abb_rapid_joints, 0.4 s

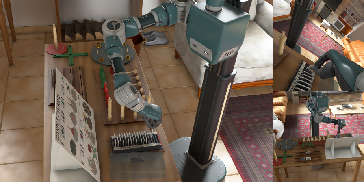R joints 81 14 -102 81 126 -74 -94, 413 92 117, -6 2 -100, -88 47 6, 0, tips 15 38 124, 24 51 125, 6 52 125, -10 43 56, -22 42 51. Torso joints 705. Base. Camera 1134 878 1155, -48 -61 -63, -81 59 5
MoveAbsJ [81.5,13.9,-102.0,81.0,125.8,-74.5,-94.4], vmax, fine, tool0;
g_MoveTo 0.0;
Set_thumb [15.3,37.7,124.1];
Set_index [24.5,50.9,125.5];
Set_middle [6.3,52.0,125.5];
Set_ring [-10.4,42.6,55.9];
Set_little [-21.9,41.6,50.8];
Set_torso [705.5];
Set_base [0.0,0.0,0.0];

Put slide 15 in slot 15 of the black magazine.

MoveAbsJ [80.7,14.3,-102.1,81.5,124.7,-73.3,-95.0], vmax, fine, tool0;
Set_thumb [17.2,46.7,121.1];
Set_index [23.1,46.5,123.7];
Set_middle [6.3,47.7,123.4];
Set_ring [-10.6,42.6,55.7];
Set_little [-21.5,41.6,50.7];
Set_base [0.1,-0.1,0.0];
